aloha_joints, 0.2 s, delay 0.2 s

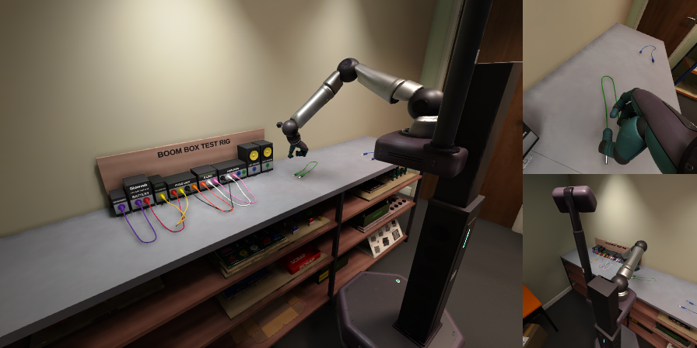R joints -2 69 40 84 93 -77 -6, 598 122 98, 34 0 -94, 0 -100 0, 10, tips 18 29 107, 17 65 108, 6 43 74, -10 40 66, -22 40 59. Torso joints 805. Base. Camera -300 989 515, 75 -54 -38, -59 -81 -3
[-0.027, 1.206, 0.690, 1.465, 1.622, -1.349, -0.103, 0.10, 0.018, 0.029, 0.107, 0.017, 0.065, 0.108, 0.006, 0.043, 0.074, -0.010, 0.040, 0.066, -0.022, 0.040, 0.059, 0.805, 0.000, 0.000, 0.000]

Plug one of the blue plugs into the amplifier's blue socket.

[0.091, 1.122, 0.658, 1.655, 1.504, -1.218, -0.122, 0.10, 0.018, 0.029, 0.106, 0.017, 0.065, 0.108, 0.006, 0.043, 0.074, -0.010, 0.040, 0.066, -0.021, 0.040, 0.059, 0.805, 0.000, 0.000, 0.000]
